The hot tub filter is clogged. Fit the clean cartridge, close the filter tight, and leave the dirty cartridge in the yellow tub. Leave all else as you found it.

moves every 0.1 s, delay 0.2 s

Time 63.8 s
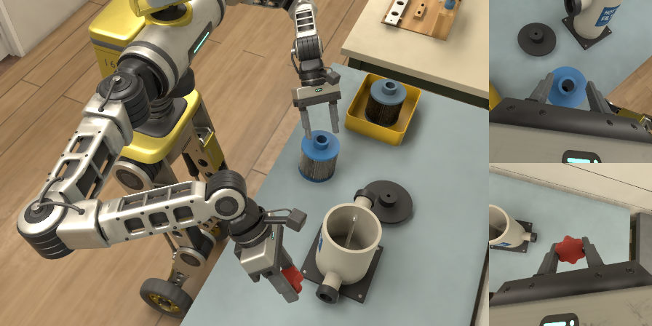C551 R527704344551580468489469405044e429676357 L555746464520576438405500470062e540714570

L500508500
hold
L500500500
L500500500500500500460
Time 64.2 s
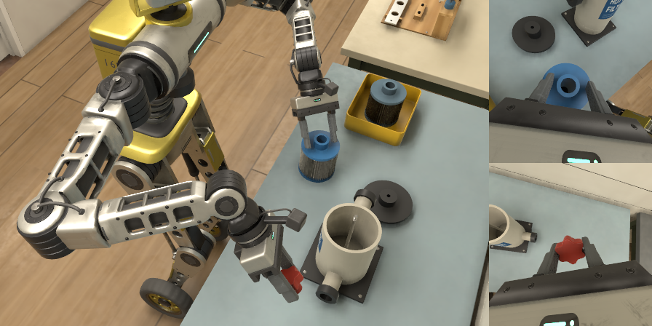C551 R527704344551580468489469405044e429676357 L555750464520576438405500470062e539715570

L500500500500500500460
L500500500500500501460
L500500500500500500490
L500500500500500500490
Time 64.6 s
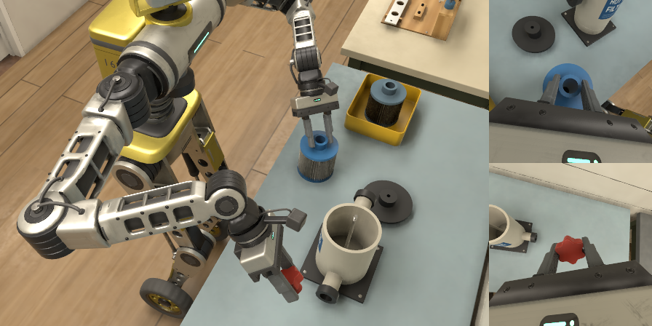C551 R527704344551580468489469405044e429676357 L555750464519576438405500470039e539715570

L500500500500500500490
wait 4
L500483500
L500466500
L500457498
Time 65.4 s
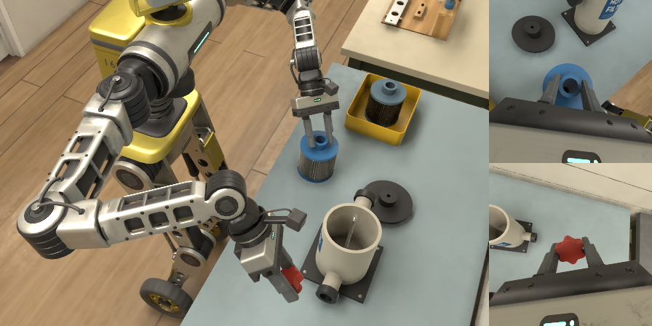C551 R527704344551580468489469405044e429676357 L555748464519576438405500470039e540714570

L501455495
L503456484500499500500
L504460472500498500500
L505463464
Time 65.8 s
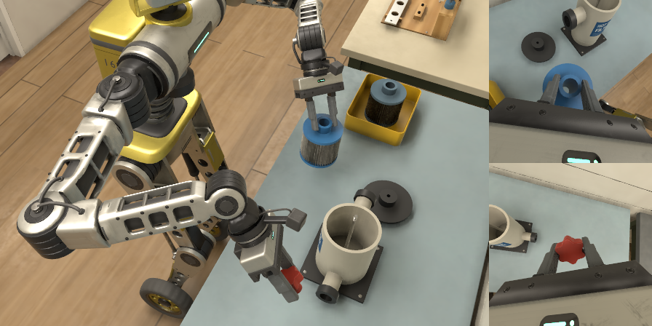C551 R527704344551580468489469406044e429676357 L555728461520576438405500469039e547709563

L505465460499499499500
L506467459499498499500
L506469458499498500500
L506471457499498500500
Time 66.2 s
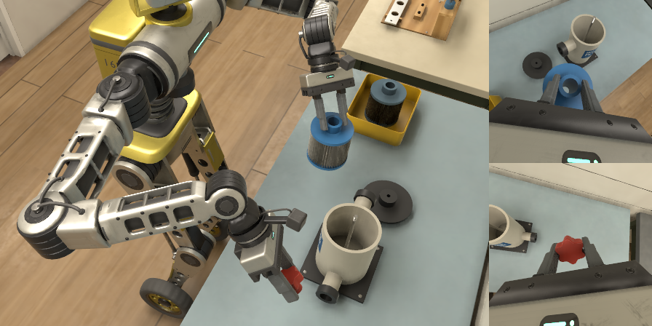C551 R527704344551580468489469406044e429676357 L558713444522576439406500467039e556704541

L506472456
L506473456500499500500
L506475455500498500500
L507477453499498499500
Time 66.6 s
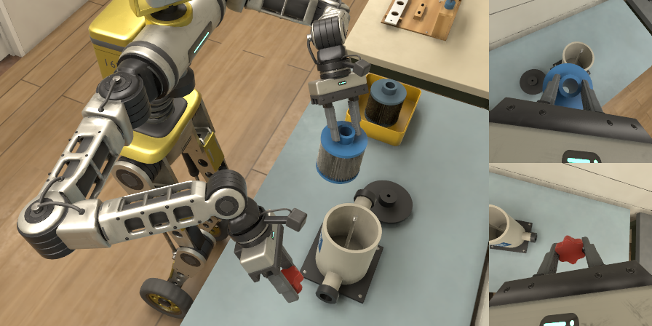C551 R527704344551580468489469406044e429676357 L561701424523576439406500465039e558694520

L507480453499498499500
L507485453
L507491454499499499500
L506502466
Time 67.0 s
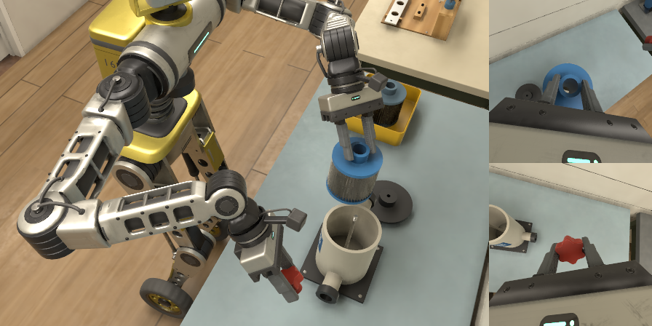C551 R527704344551580468489469406044e429676357 L564692403524576440407500462039e554684500

L504511479499499500500
L503510491
hold
hold
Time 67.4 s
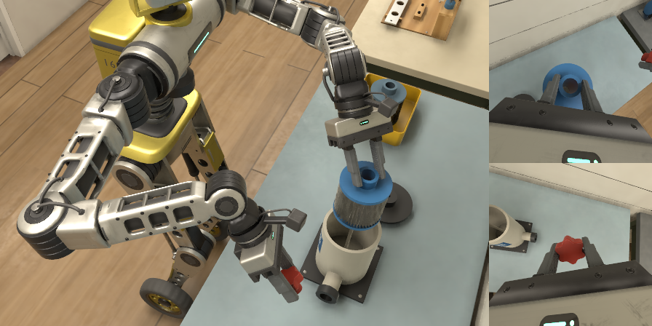C551 R527704344551580468489469405044e429676357 L565695393525576440408500461039e549682492

hold
L500508501
L500518500
L500528500
L500535500
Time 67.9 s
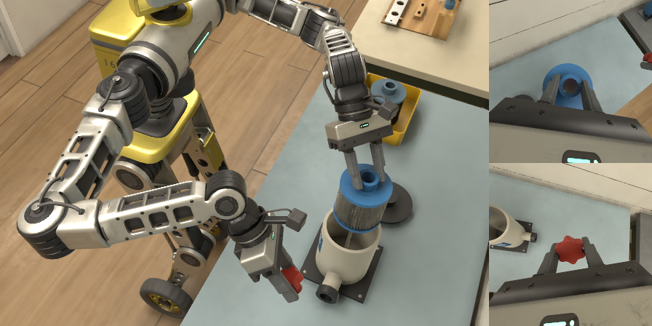C551 R527704344551580468489469405044e429676357 L565698393525576440408500461039e550684493

L500540500
L499543501
L499544501
L500543500
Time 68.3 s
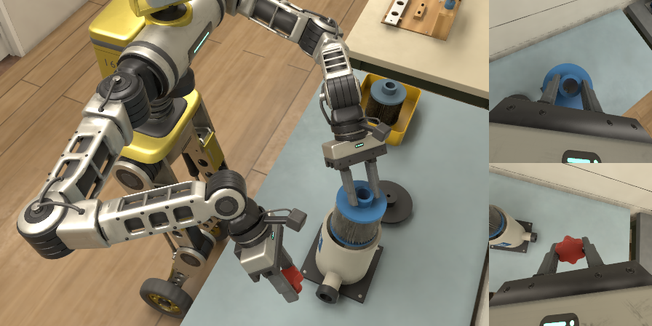C551 R527704344551580468489469405044e429676357 L566714393525575439408500461039e549694496

L500541500
L500538501
L500530501
L500522500
